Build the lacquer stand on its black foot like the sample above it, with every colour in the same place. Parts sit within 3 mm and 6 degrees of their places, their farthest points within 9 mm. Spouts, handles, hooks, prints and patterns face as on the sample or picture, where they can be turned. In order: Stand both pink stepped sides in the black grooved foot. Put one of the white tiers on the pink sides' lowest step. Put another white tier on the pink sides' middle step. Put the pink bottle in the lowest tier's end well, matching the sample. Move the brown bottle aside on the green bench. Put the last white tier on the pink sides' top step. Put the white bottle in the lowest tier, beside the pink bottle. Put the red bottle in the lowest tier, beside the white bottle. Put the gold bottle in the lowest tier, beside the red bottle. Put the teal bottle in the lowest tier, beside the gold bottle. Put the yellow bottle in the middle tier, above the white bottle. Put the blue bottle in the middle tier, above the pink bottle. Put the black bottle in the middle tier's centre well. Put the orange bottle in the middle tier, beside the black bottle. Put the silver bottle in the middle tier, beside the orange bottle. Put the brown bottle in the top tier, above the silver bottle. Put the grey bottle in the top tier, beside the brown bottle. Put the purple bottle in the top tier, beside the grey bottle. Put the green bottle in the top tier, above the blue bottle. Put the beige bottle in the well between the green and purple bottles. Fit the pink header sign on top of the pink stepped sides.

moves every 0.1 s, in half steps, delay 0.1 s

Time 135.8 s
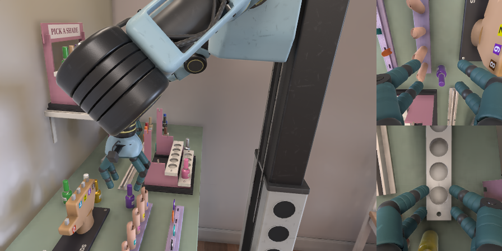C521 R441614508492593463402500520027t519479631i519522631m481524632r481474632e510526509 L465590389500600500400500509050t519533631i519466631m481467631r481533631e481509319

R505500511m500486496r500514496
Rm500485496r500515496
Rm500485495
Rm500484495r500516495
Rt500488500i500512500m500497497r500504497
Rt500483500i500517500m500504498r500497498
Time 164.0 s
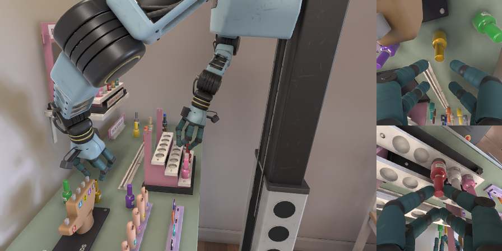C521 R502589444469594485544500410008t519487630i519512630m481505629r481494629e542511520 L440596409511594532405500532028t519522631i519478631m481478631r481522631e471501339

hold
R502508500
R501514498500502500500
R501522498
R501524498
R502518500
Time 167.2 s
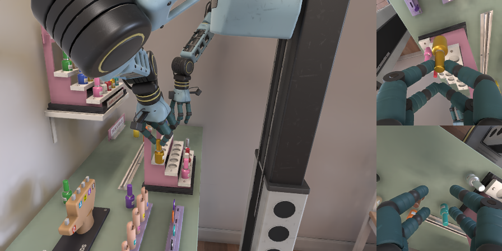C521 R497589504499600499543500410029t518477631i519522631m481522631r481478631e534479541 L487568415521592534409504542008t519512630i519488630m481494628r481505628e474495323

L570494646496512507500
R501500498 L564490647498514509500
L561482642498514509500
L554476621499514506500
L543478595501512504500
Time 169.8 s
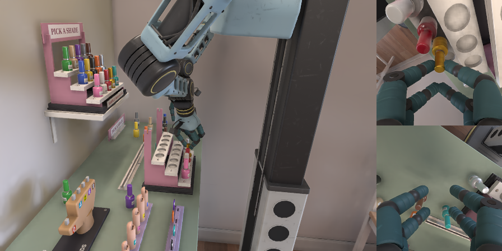C521 R497590505500600500543500410029t518477631i519522631m481522631r481478631e534479541 L508593458519594529417500556008t519512630i519488630m481494628r481505628e483513373

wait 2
R485500487495508503500 Lt500491497i500515494m500511495r500489495
R463502476486514510500 Lt501500500i500501500m500499500r500499500
R431508463476524518500 Lt500502500i500498500m500498500r500502500
R409512454468532528500 Lt500504500i500496500m500496500r500504500
R400514442463534534500 Lt499508500i500492500m500491501r500511501
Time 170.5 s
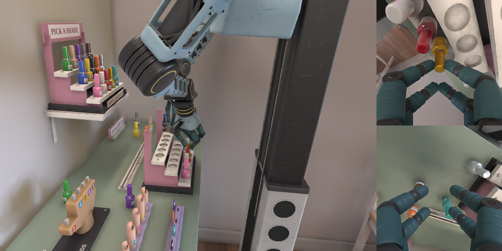C521 R490591501494599492535494407029t518477631i519522631m481522631r481478631e534481540 L508593458519594529417500556013t519515630i519486631m481492628r481506628e482513373

R402514435465532535500 L501498498t500509501i500492500m500489502r500513502
R427520444473524531500 L501480498t500504501m500490502r500511502
R452524456483516523500 L502462493500496500500m500493501r500507501
R477520475 L508452475504484499500m500496501r500504501
L515452451508468498500m500497501r500503501
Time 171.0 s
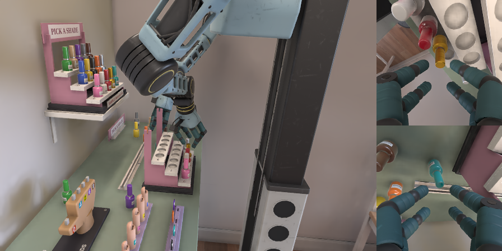C521 R473595490472593476521481404029t518477631i519522631m481522631r481478631e533490537 L508590458519594529417500555028t519522631i519478631m481480630r481520630e482513372

R499504494 L521464423514450497500
L526474401518436496500t500501500
L528482386519430495500i500500501
L528484378519430495500
L528484376519432495500
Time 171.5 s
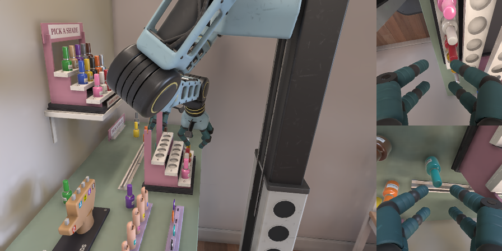C521 R472596489470592475520481404029t518477631i519522631m481522631r481478631e533492536 L512584442507590543402498522029t519523631i519478631m481478631r481522631e484516351

L528484376520434497500
L526486378520436499500
L525486383519440502500
L525486389517444502500
L525488397515446505500
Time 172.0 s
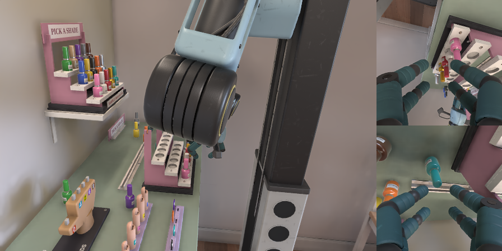C521 R472596489470592475520481404029t518477631i519522631m481522631r481478631e533492536 L516581418487584553403499477029t519523631i519478631m481478631r481522631e502514321

L524490404514448505500
L524494410514452507500
L519504425512460505500
L516514445510470506500
L511516467
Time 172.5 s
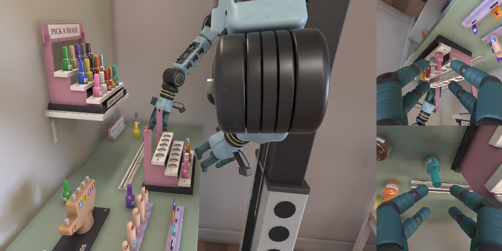C521 R473596489470592475520481404029t518477631i519522631m481522631r481478631e533492536 L520580401467578553415500447029t519523631i519478631m481478631r481522631e518505306

L506510484502490501500
hold
L501502498500498500500
hold
hold
hold
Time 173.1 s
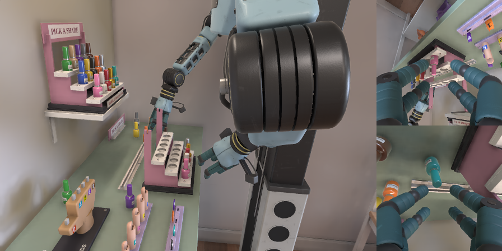C521 R473596489470592475520481404029t518477631i519522631m481522631r481478631e533492536 L520582398463577552419500442029t519523631i519478631m481478631r481522631e521504304

hold
hold
L500500500
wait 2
R500516500t500511500i500489500m500489500r500511501 Lt500511500i500488500m500488500r500512500
R502532500t500506498i500491497m500491497r500508498 Lt500523500i500476500m500476500r500524500
R502534500t500504500i500496500m500496500r500503500 Lt500532500i500466500m500466500r500534500
R502524500t500504500i500495500m500496500r500504500 Lt500530500i500469500m500469500r500531500
Rt500503501i500497501r500503501 Li500477499m500477499r500523499
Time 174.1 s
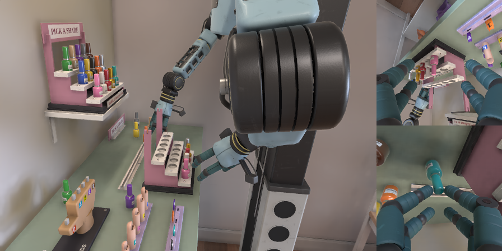C521 R473600489470592475520481404015t518484631i519515630m481515630r481485630e532495534 L520582398463577552419500442082t519550632i519452633m481452632r481548632e521504304

Rt500502500i500496500 Lt500511499m500487499
R500502500t500506497i500489495m500491496r500509496 Li500494499r500506499
R500498500t500514494i500478489m500480490r500519490
R500480500t500518491i500473484m500476486r500523486
R500456502500502502500t500516492i500475486m500483490r500517490
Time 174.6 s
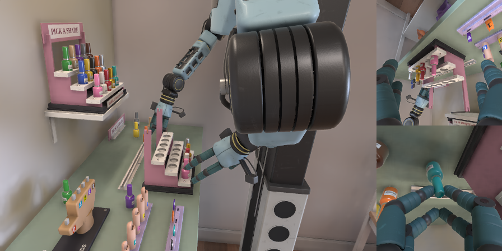C521 R473601489470592475520481404009t518487630i519512630m481505628r481494628e532496534 L520582398463577552419500442112t519566631i519434631m481434631r481566631e521504304

R506434517504514499500t500517492i500475487 L500500498
R516422531508530498500
R530428548515554494500m500483491r500517491
R548444552519572493500
R572456524517584492500 L502500500
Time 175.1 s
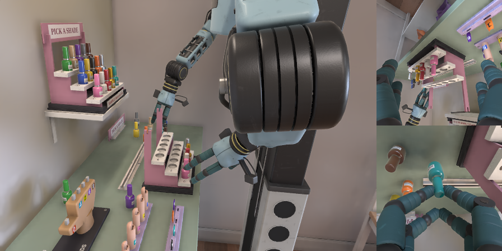C521 R475589495468594486501486401008t518487630i519512630m481505628r481494628e535487538 L520582398463577552419500442112t519566631i519434631m481434631r481566631e521504304

R589458485513586495500
R599458443506580499500
R603458414503572503500t500515493i500476488m500484491r500516491
R600460396499568506500
R593464389499566506500e564584441
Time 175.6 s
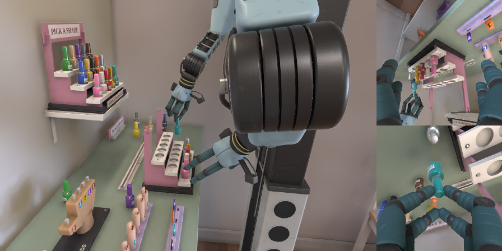C521 R495580487470595510446492416008t518487630i519512630m481505628r481494628e545487537 L520582398463577552419500442112t519566631i519434631m481434631r481566631e521504304

R573474394501570506500e567602418
R553490403503572503500t500515494i500477489m500485492r500515492e562610399
R527524426504564501500i500477488
R508554449504548499500
R499568471502530500500m500486492r500514492
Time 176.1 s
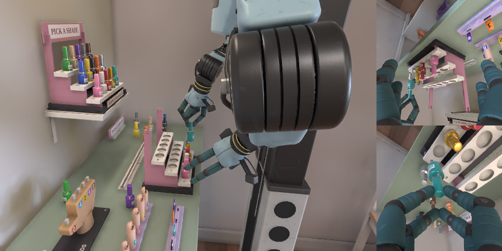C521 R506579470475594524417491445009t518487630i519512630m481505628r481494628e555504523 L520582398463577552419500442112t519566631i519434631m481434631r481566631e521504305

R499564486t500514494i500478489r500514493
R499544496500506500500i500479490m500487493r500513493
R500524500
Rt500513494m500488493
Ri500480490
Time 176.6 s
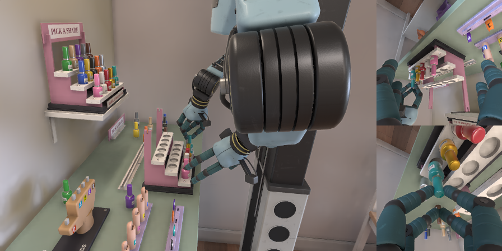C521 R505589468477593527412492454009t518487630i519512631m481505628r481494628e556511514 L520582398463577552419500442112t519566631i519434631m481434631r481566631e521504305

Rr500512493
hold
hold
Rt500514494i500479489m500487493r500513493
R499500502
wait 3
R498508499499498502500
R498516499497498503500
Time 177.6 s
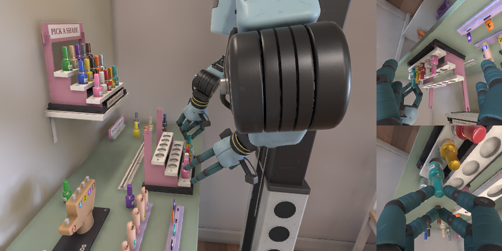C521 R505589468477594527412492453009t518487630i519512630m481505628r481494628e556511514 L520582398463577552419500442112t519566631i519434631m481434631r481566631e521504305

R498522499497498503500
R500524500
R500518500
hold
R500504500
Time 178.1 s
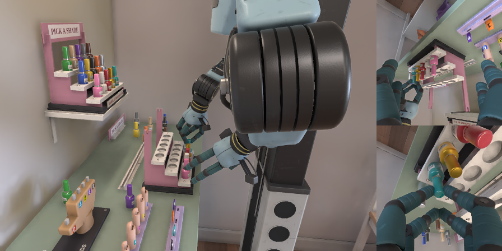C521 R505593468475594525412490453009t518487630i519512630m481505628r481494628e556512513 L520582398463577552419500442112t519566631i519434631m481434631r481566631e521504305

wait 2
Rt500507498i500489496m500493497r500507497
Rt501500500i500500501m500501500r500501500
Rt500498500i500502500m500502500r500498500
Rt500496500i500504500m500504500r500496500
Rt500492500i500508499m500510501r500490501
Rt500491500i500508500m500512502r500488502
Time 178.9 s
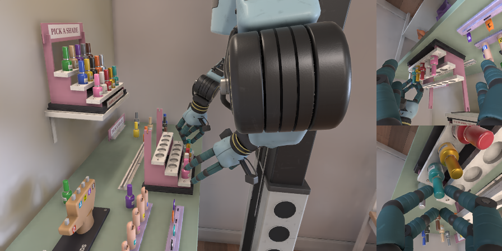C521 R505594468476594525413490453016t519484631i519516631m481509628r481491628e556512513 L520582398463577552419500442112t519566631i519434631m481434631r481566631e521504305

Rt500495500m500511502r500490502
Rr500493501
R500490500m500504501r500496501
R500472500
R497452513498512499500m500502500
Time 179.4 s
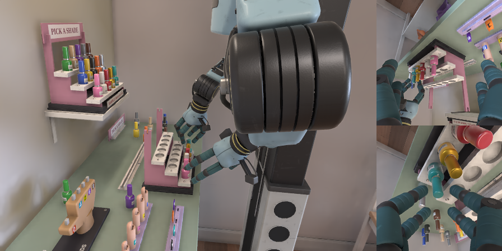C521 R505593468475594525413490453029t519477631i519522631m481521631r481479631e556512513 L520582398463577552419500442112t519566631i519434631m481434631r481566631e521504305

R492438535495532497500r500499500
R482438562490558494500m500501500
R473444585488580493500
R462458598486596493500e498476527
R450472598486604495500
